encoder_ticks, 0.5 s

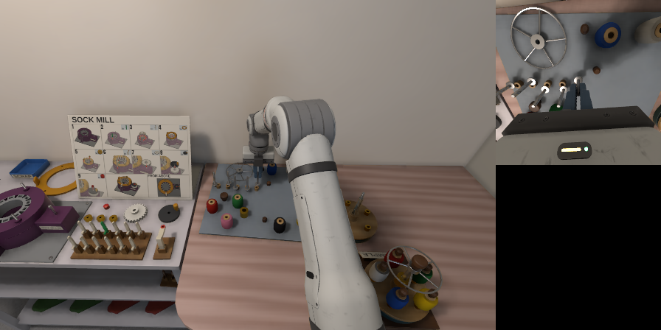R joints -12 49 77 0 55 12, 695 132 80, 0 -1 -100, 1 -100 1, 6. Torso joints 481. Base. Camera 9 152 721, 76 2 -65, 3 -100 0
1913,2602,2921,2043,2671,2181,6,481,0,0,2048

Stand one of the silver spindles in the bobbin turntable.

1941,2498,2949,2043,2746,2152,0,481,0,0,2048
